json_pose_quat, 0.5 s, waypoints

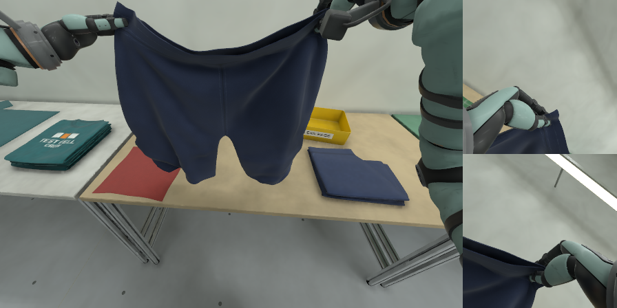R 495 -103 523, 75 15 -64, 64 6 76, 0, tips 13 32 105, 19 42 105, 3 40 105. L 494 227 520, 18 -98 9, -98 -18 0, 0, tips 14 -34 106, 18 -43 106, 3 -40 105. Base. Head 5 36. Camera 133 9 551, 75 6 -66, 8 -100 -1
{"right": {"position": [0.495, -0.103, 0.523], "rotation": [0.256, 0.599, 0.680, 0.337], "gripper": 0.000, "thumb": [0.013, 0.032, 0.105], "index": [0.019, 0.042, 0.105], "middle": [0.003, 0.040, 0.105]}, "left": {"position": [0.494, 0.227, 0.520], "rotation": [0.472, 0.518, -0.433, 0.568], "gripper": 0.000, "thumb": [0.014, -0.034, 0.106], "index": [0.018, -0.043, 0.106], "middle": [0.003, -0.040, 0.105]}, "base": [0.000, 0.000, 0.000], "head": [0.081, 0.621]}

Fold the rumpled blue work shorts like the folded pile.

{"right": {"position": [0.498, -0.104, 0.523], "rotation": [0.255, 0.599, 0.680, 0.337], "thumb": [0.018, 0.068, 0.086], "index": [0.014, 0.017, 0.092], "middle": [0.005, 0.030, 0.099]}, "left": {"position": [0.497, 0.227, 0.520], "rotation": [0.472, 0.519, -0.432, 0.566], "thumb": [0.018, -0.070, 0.085], "index": [0.015, -0.019, 0.093], "middle": [0.005, -0.029, 0.098]}}
